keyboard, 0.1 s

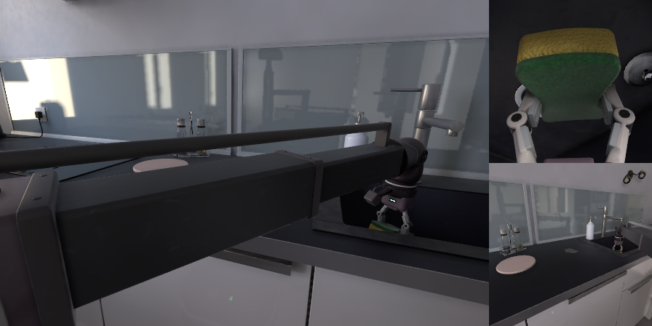R 374 306 535, 0 100 0, -45 0 89, 46. Camera 1174, 1 26 97, 100 -2 0

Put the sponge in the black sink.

> f10 x1
